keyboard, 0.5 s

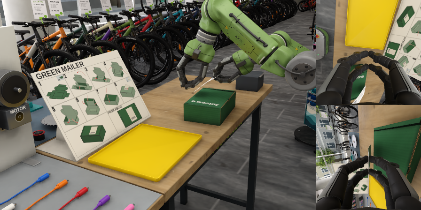R 226 342 1288, -76 53 38, 48 85 -23, 0, tips 19 -5 146, 18 6 146, -18 6 145, -18 -5 146. L 85 304 1060, -36 93 12, -88 -38 30, 0, tips 18 6 146, 18 -7 146, -18 -5 146, -18 7 146. Base. Camera 1341, -1 34 94, 100 4 0

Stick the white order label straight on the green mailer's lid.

R> d17 f34 s9 k2 l4 L> d31 f51 w105 k6 e7 l16
